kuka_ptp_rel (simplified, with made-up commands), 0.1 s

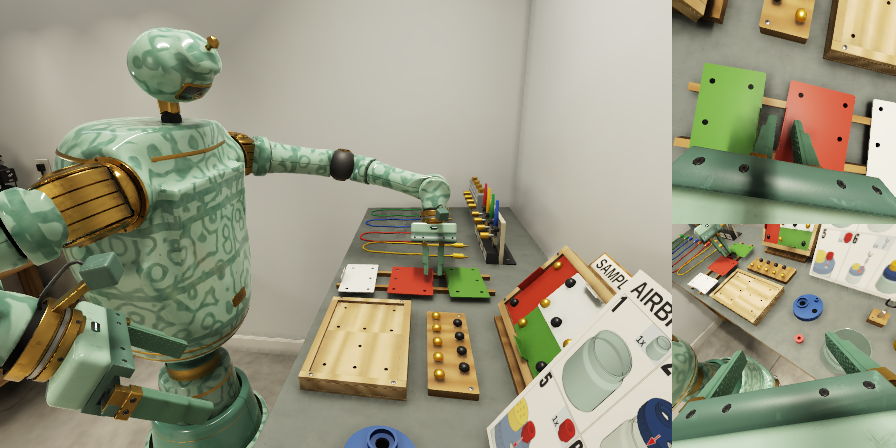R joints -64 49 78 137 135 -74 159, 292 -384 198, 53 52 -67, 70 -72 -1, 110. L joints 82 39 -87 67 -96 82 -95, 578 216 43, -2 -45 -89, -100 3 0, 22. Torso joints 323. Base. Camera 542 -675 474, -21 92 -32, 98 20 -7

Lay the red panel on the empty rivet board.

L: PTP_REL {A1 -0.10, A2 -0.16, A3 -0.02, A4 -0.33, A5 0.06, A6 -0.01, A7 -0.19}
